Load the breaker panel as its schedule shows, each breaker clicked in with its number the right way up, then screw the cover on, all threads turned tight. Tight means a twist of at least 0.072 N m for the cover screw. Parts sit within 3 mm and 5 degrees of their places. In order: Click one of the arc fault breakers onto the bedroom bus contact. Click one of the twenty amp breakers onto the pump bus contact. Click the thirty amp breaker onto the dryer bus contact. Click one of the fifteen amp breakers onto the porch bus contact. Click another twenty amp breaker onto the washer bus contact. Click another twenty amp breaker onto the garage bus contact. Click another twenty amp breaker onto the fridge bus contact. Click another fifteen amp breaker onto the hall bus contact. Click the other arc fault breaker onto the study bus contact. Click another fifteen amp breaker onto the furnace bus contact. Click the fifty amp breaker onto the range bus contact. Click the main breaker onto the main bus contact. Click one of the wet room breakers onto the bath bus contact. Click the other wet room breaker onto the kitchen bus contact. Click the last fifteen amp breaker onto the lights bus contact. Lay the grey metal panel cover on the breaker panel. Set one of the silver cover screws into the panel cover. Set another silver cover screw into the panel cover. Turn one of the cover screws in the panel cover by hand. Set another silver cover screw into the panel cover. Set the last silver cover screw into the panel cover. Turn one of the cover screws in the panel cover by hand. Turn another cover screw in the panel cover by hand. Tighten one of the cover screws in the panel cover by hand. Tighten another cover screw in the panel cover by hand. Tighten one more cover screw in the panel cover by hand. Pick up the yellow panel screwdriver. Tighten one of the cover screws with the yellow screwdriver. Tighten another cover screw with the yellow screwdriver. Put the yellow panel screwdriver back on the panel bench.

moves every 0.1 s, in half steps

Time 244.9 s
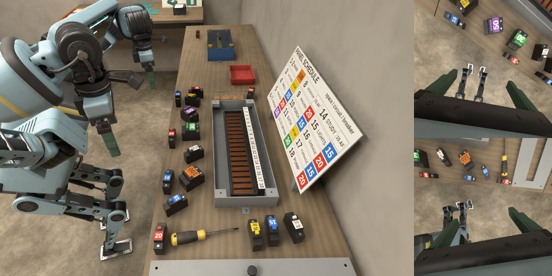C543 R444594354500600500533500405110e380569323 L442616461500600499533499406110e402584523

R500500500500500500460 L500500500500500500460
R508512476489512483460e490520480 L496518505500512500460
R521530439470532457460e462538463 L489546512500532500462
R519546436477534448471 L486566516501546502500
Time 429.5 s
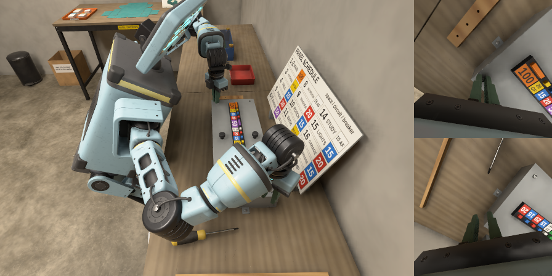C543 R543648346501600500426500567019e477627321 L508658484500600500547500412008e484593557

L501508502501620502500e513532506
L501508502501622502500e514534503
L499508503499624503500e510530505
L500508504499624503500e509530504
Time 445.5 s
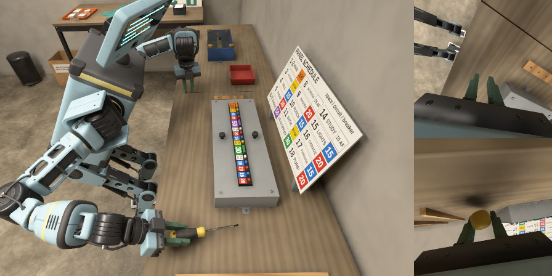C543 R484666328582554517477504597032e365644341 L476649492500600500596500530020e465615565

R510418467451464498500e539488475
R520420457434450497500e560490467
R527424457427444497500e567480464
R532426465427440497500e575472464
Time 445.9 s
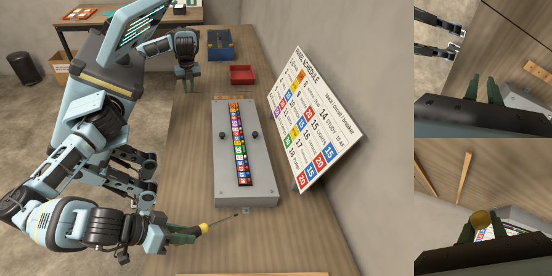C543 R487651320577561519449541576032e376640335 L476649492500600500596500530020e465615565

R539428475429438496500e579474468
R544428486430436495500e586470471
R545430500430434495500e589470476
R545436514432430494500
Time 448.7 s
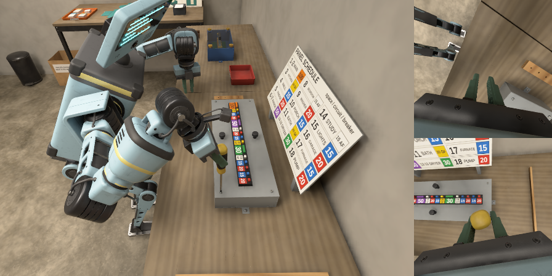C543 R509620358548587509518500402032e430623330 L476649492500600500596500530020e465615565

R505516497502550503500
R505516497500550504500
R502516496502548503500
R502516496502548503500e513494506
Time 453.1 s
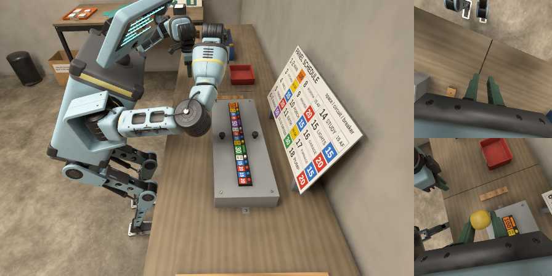C543 R508620484506587549599500488032e488612394 L475648531500600500485500599020e440610598

R501518502500520500500
R503516501498538501500
R504516502498546501500
R504516502498548504500e496480500
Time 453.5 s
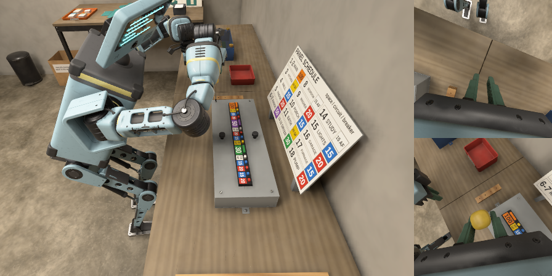C543 R508620484519587546593500462032e488610392 L475648531500600500485500599020e440610598

R503514501498548504500e494474502
R502514499498548501500e495478503
R502514499498548501500
R504514500498550504500
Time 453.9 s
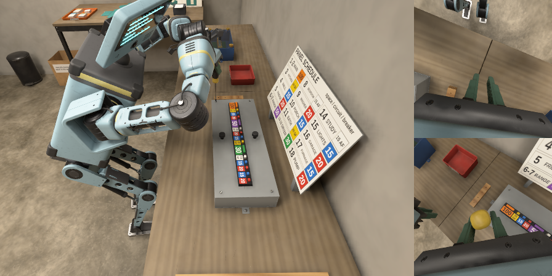C543 R508620484534586537574500433032e486605393 L475648531500600500485500599020e440610598

R504514500498550504500
R504514500498548504500
R502514499498532504500 L500500500
hold
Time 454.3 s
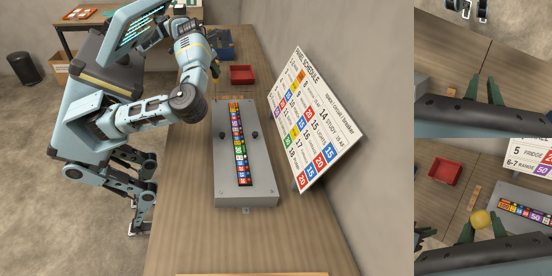C543 R509620484542587527554500416032e486601397 L475648531500600500486500599020e440610598

R502514499
hold
R502512499
R502492499499494503500
R504474500499486503500
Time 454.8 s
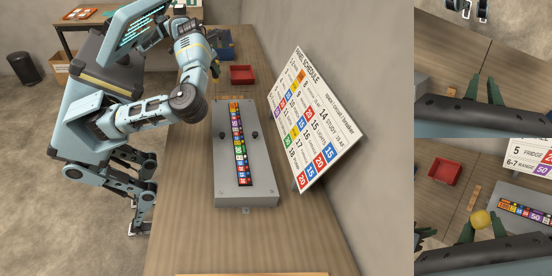C543 R509620484541587528556500417032e486601397 L475649531500600500486500599020e440610598

R522468500498484501500
R544478503497484499500
R566492503500484500500e504504510
R580498503500480500500
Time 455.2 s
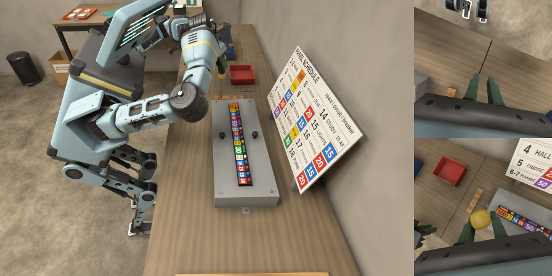C543 R515615484537588531564500423032e486601398 L475648531500600500485500599020e440610598

R589498502500478500500
R592498503502478499500
R589500502501478497500
R582500502501480497500
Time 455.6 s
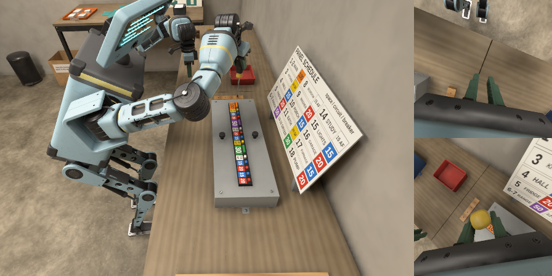C543 R536615484530588537577501436032e488604404 L475648531500600500485500599020e440610598

R572502502501482497500
R558504501501486497500
R533502500501492497500
hold
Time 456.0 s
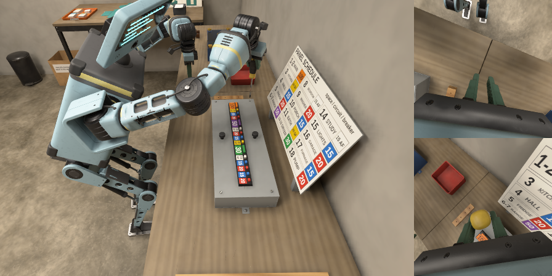C543 R548616485527587541584500445032e488604412 L475648531500600500485500599020e440610598

hold
hold
R500512500
R499526498e504506488
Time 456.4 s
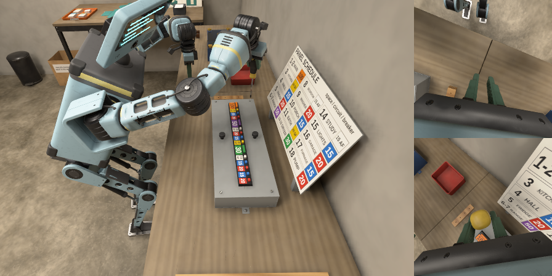C543 R548616485527587541584500445032e488605411 L475648531500600500486500599020e440610598

R500532500e504510488
R500526500501502502500
R501518502498520501500
R503518501499538503500
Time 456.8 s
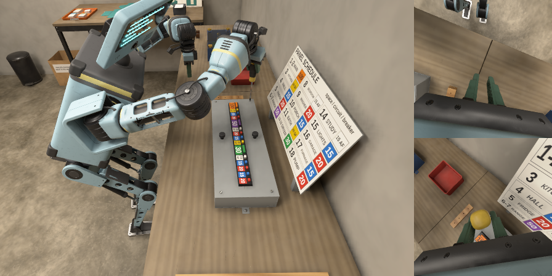C543 R548620484530587540580500440032e489606409 L475648531500600500485500599020e440610598

R504518500499546503500
R504518500500548504500
R504516500499548503500
R503516501499548503500
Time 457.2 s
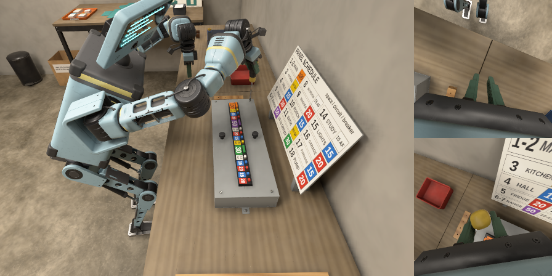C543 R549620484541587528556500417032e488604410 L475648531500600500485500599020e440610598

R503516501499550503500
R504518500500550504500
R503518498500550504500e497486533
R503518498500546504500
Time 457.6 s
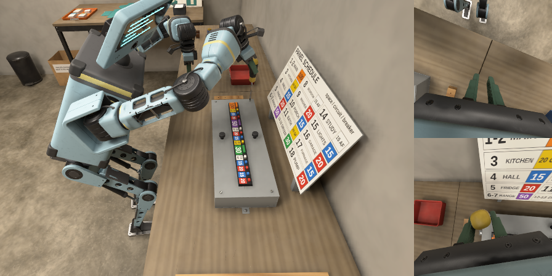C543 R549620484548587512524500403032e487601415 L475648531500600500485500599020e440610598

R502518499499530503500
R503518501499514503500
hold
hold
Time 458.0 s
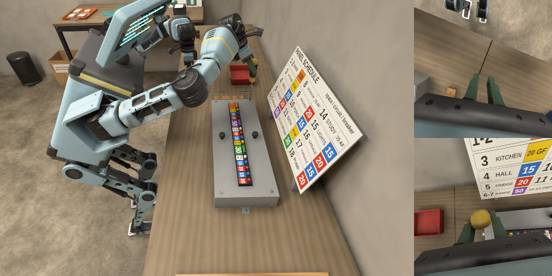C543 R549620483550586506511500401032e486600417 L475648531500600500486500599020e440610598

R503496501499494503500
R502474496499486503500
R502456473499488503500
R498456442
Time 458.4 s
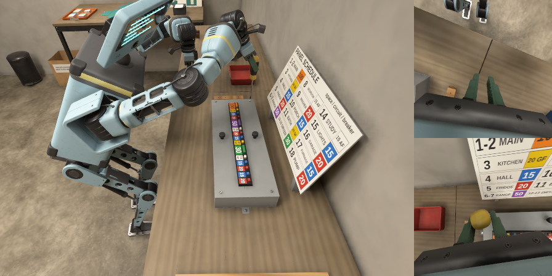C543 R549615482548587509518500402032e486598416 L475649531500600500485500599020e440610598

R500474407500498500500
R504492384500498500500e496506393
R506500371500498500500e489508386
R500498370500496500500
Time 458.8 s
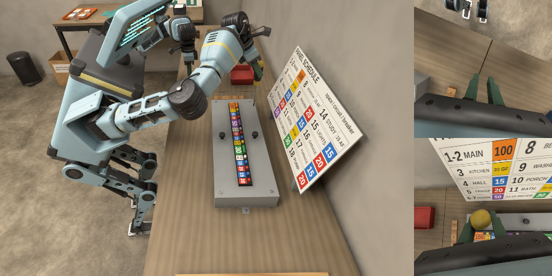C543 R550612458548587510520500402032e485598396 L475648531500600500486500599020e440610598

R499500372
R501500371498498501500
R503500370498498501500e469518413
R503498370500498500500e465516418
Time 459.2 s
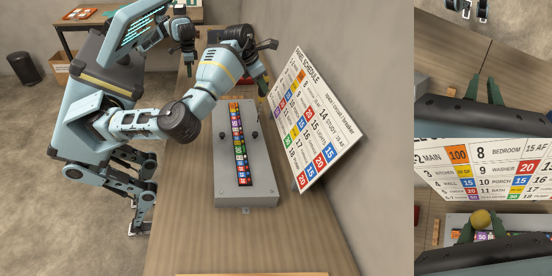C543 R550612431547587511522500402032e479603375 L475648531500600500485500599020e440610598

R501498371500498500500e462516425
R503498370499498498500e461516432
R503498370499498498500e461516439
R504500372500498500500e462512448
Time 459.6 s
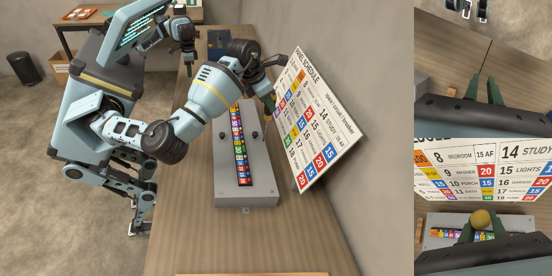C543 R550612403548587512524500403032e471607360 L475648531500600500485500599020e440610598

R502500373500496500500
R501498371
R501500371
R502504376498498501500
